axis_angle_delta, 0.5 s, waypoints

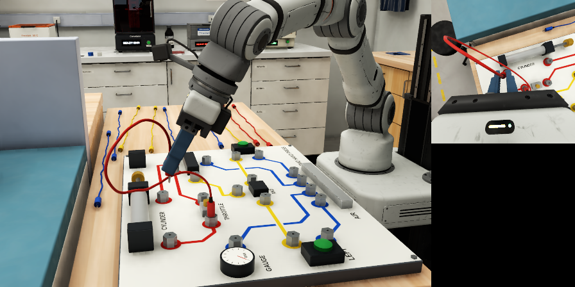R 651 449 166, 46 -6 -88, -19 -98 -3, 12. Base. Camera 701 1074 402, -18 -93 -31, -98 19 0

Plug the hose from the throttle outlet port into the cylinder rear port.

position: 0.4 -0.3 -7.6; rotation: -0.12 0.68 -0.72 5.8; gripper: 0.0
base: 0.0 0.0 0.0
